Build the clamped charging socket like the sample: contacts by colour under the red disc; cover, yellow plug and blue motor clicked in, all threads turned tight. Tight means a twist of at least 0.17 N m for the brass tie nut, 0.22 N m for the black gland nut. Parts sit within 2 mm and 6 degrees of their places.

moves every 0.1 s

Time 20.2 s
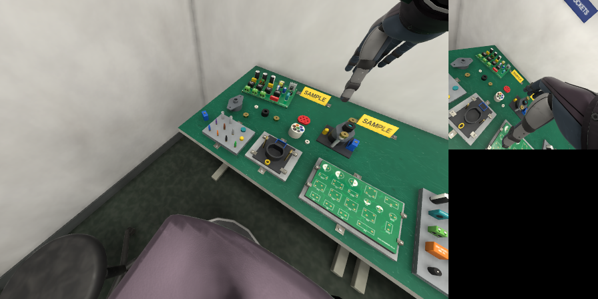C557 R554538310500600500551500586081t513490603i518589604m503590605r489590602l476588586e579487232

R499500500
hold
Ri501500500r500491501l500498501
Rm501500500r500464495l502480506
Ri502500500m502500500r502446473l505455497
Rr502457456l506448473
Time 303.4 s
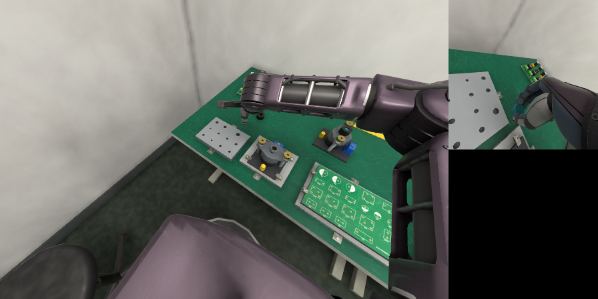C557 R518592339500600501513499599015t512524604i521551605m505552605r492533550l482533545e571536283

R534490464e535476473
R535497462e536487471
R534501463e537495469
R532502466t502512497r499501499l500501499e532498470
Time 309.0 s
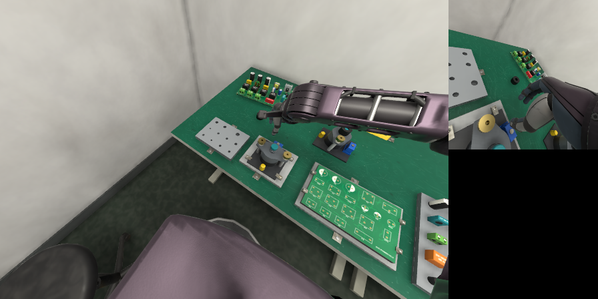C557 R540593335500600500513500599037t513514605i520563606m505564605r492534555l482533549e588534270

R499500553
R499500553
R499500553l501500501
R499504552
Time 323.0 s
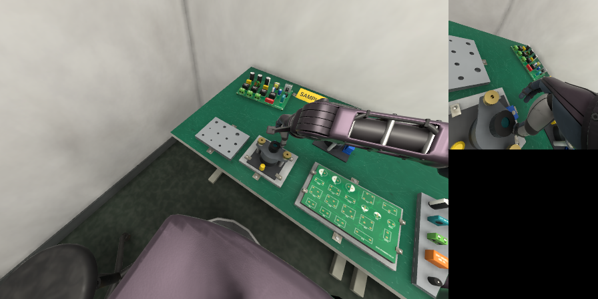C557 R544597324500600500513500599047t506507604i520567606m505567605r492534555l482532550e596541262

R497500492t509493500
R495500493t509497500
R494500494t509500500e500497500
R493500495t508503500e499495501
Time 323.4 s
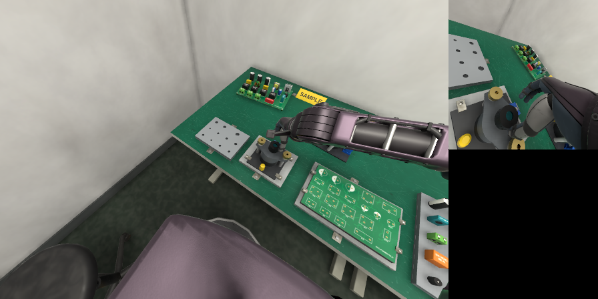C557 R543598321500600500513500599052t511503604i520567606m505567605r492534555l482532550e597541262

R493499495t508505500e499495501
R492499496t507507501e497496503
R492499498t507508501e496495504
R491500500t506509501e494496506
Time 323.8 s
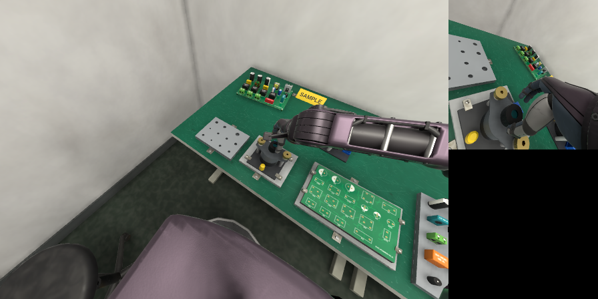C557 R541598320500600500513500599050t513504605i520567606m505567605r492534555l482532550e596539263

R491500501t505510500e494496506
R492500502t505512500
R493499503t503513499
R494499505t502514499
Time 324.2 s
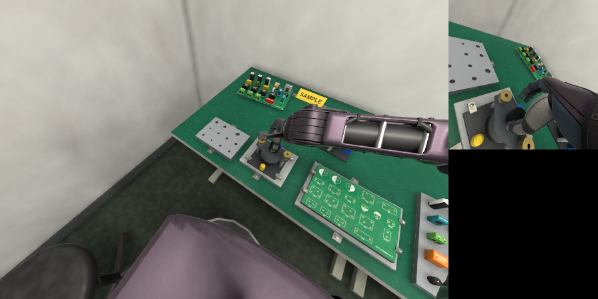C557 R539598320500600500513500599047t517507605i520567606m505567605r492534555l482532550e594538265

R495500506t500514499
R495500506t498514499
R497500507t496513499
R499500507t495511499
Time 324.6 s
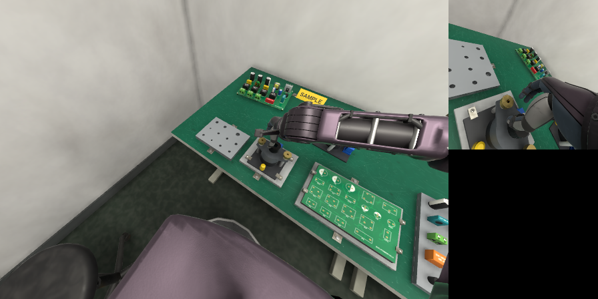C557 R537598323500600500513500599039t519515604i520567606m505567605r492534555l482532550e593538267

R501500507t494508499
R502500507t492505499
R502500506t491503499
R503500505t491500499
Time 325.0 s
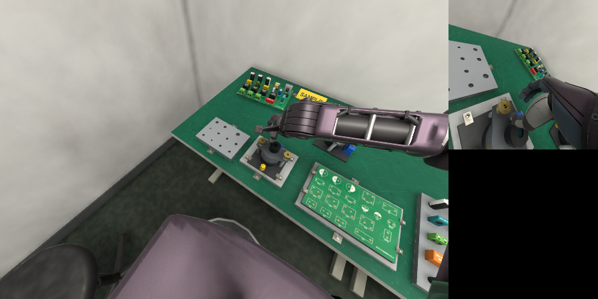C557 R537598325500600500514500599033t516521604i520567606m505567605r492534555l482532550e592538267

R505500504t491497500
R506500503t492495500
R506500502t492492501
R506501500t493491501
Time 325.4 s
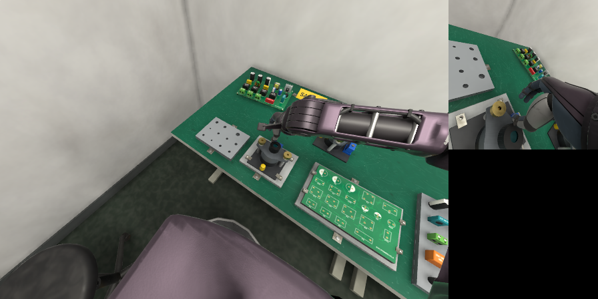C557 R539597327500600500514500599034t512521604i520567606m505567605r492534555l482532550e592539267

R506501499t494489501
R506501498t494488500
R506501497t495486500
R505501495t497486500
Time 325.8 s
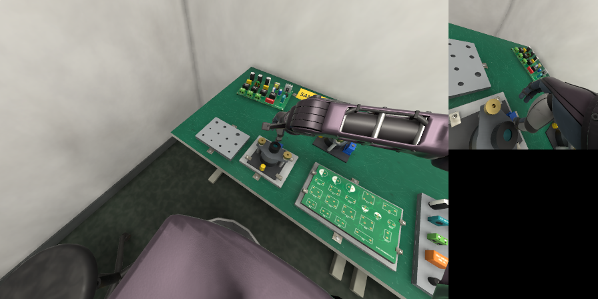C557 R542598327500600500514500599037t508518604i520567606m505567605r492534555l482532550e594539265

R504501493t499485500
R503501492t501485500
R502501492t503485501
R500501492t505486501
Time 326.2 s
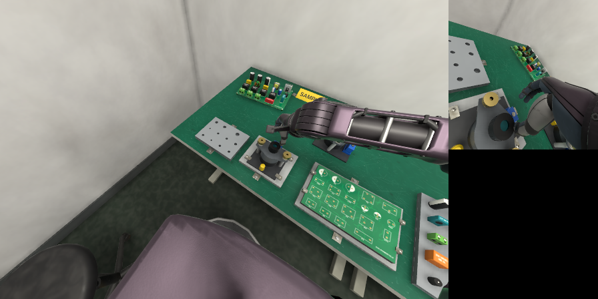C557 R544598325500600500513500599045t506509604i520567606m505567605r492534555l482532550e595539263

R498500493t507489501
R497500493t508493500e501497498
R496500493t509497500
R496500493t509500500
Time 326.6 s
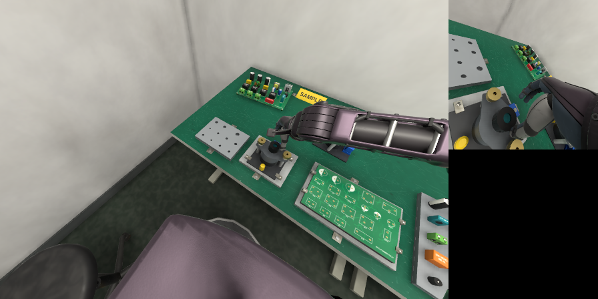C557 R544598322500600500513500599051t509503604i520567606m505567605r492534555l482532550e596538262

R495499494t509503500
R493499495t508504500
R492499496t508506501
R491500497t508507501
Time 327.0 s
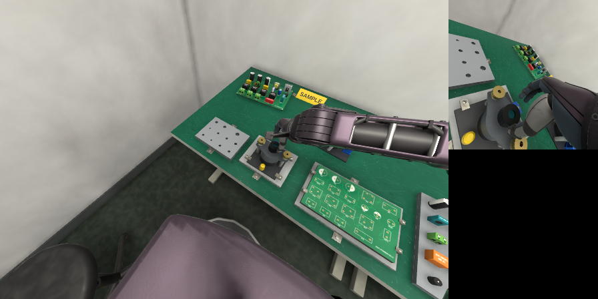C557 R542598320500600500513500599050t512504604i520567606m505567605r492534555l482532550e596538262

R491500498t507509501
R491499500t506510500
R492499502t505511500
R492500503t505512499
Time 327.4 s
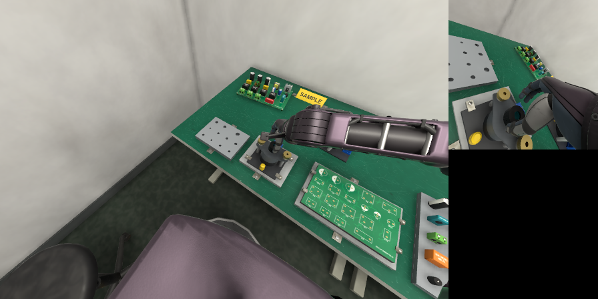C557 R540598320500600500513500599049t516505605i520567606m505567605r492534555l482532550e595538264

R492500503t503514499
R494499505t501514499
R496499506t499514499
R497500507t497513499
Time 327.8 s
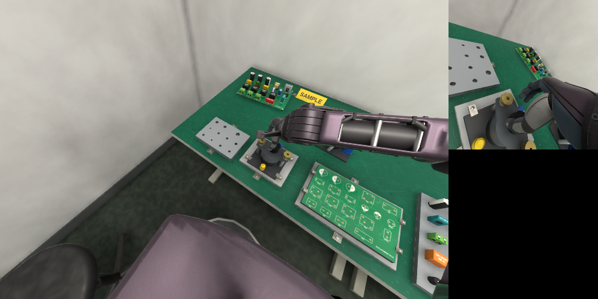C557 R538598321500600500513500599044t519511605i520567606m505567605r492534555l482532550e594538266

R497500507t496512499
R499500507t494510499
R501500507t493508499
R502500506t492505499
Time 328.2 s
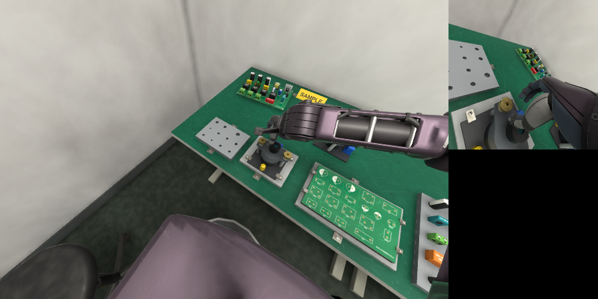C557 R537598324500600500513500599035t518519604i520567606m505567605r492534555l482532550e592539267

R503500506t491502499
R503500505t490499500
R505500504t490496500
R506500503t491494500
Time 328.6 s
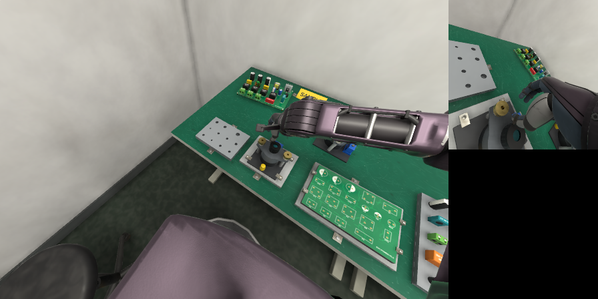C557 R539598326500600500514500599033t513522604i520567606m505567605r492534555l482532550e592539267

R506500501t492492500
R506500501t493490500
R506501499t494489500
R506501497t495488501e504497495
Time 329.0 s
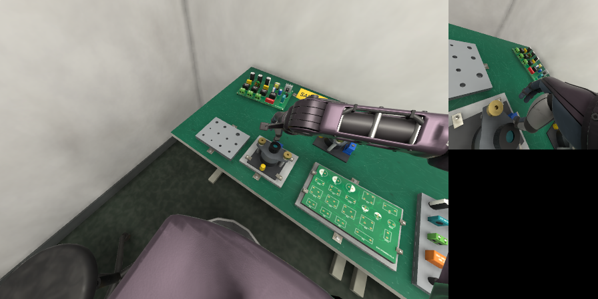C557 R541598327500600500514500599035t510519603i520567606m505567605r492534555l482532550e593539266

R506501495t496487501
R505501495t498486501
R504501494t499485500
R502501493t501484500
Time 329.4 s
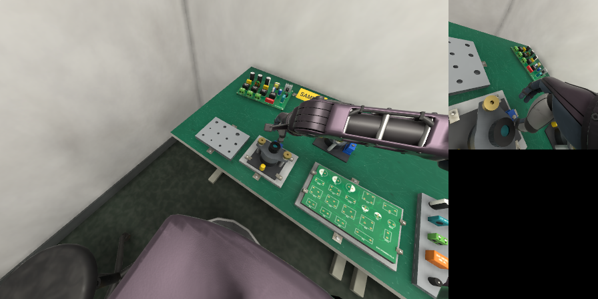C557 R543598326500600500514500599038t508517604i520567606m505567605r492534555l482532550e594538264

R501501492t502484500
R500500491t504484500
R499500491t506486500
R497500492t508489500
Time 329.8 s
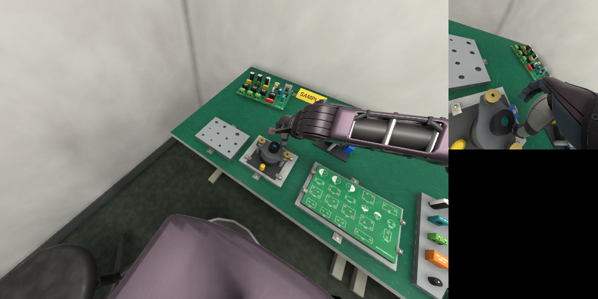C557 R544598323500600500513500599048t507507604i520567606m505567605r492534555l482532550e596538262

R495500493t508492500
R494500494t509496501
R495499494t507502501
R494499495t506505501
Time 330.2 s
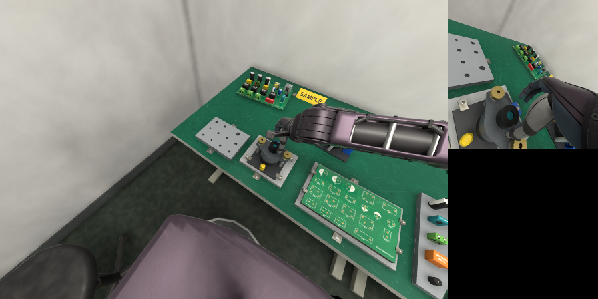C557 R543598321500600500513500599054t514500604i520567606m505567605r492534555l482532550e596538262

R494499497t504508501
R492500498t503509500
R492500498t503511500
R492500499t504511500
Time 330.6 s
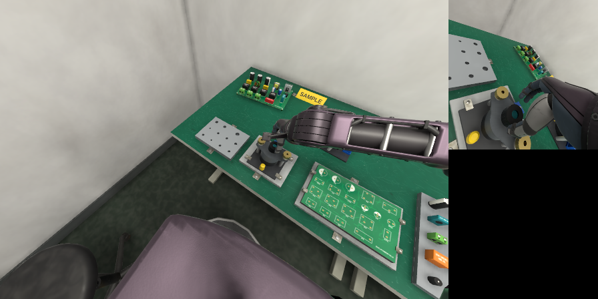C557 R541598320500600500513500599050t512505604i520567606m505567605r492534555l482532550e595538263

Rt504512500
Rt505512500
R498499501t505513499
Rt505514499
Rt505515499
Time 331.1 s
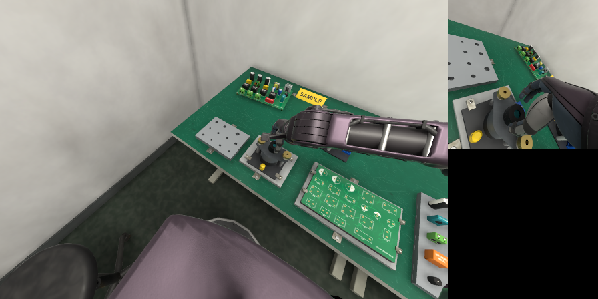C557 R540598320500600500513500599047t512507604i520567606m505567605r492534555l482532550e595538264

R497500499t505515499
R496501494t505516499e499496500
R496502493500492499500t505516498e503492495
R497501496500477499500t505513498e510493486
